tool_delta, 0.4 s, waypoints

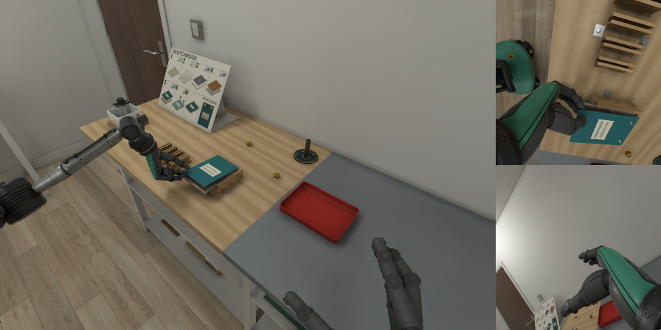R 100 289 153, -39 -11 92, 86 -41 31, 96, tips 15 -12 123, 21 106 124, 4 106 125, -13 107 122, -28 104 102. L -218 567 671, 86 49 15, 48 -87 8, 13, tips 15 -33 124, 24 -61 125, 6 -61 125, -10 -40 63, -22 -40 56. Base. Camera 638, 0 63 78, 100 1 0

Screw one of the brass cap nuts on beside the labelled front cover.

R490500511503495498500 L497512463503496521501t500500500i500500500m500500500r500500503l500499501 B500500500
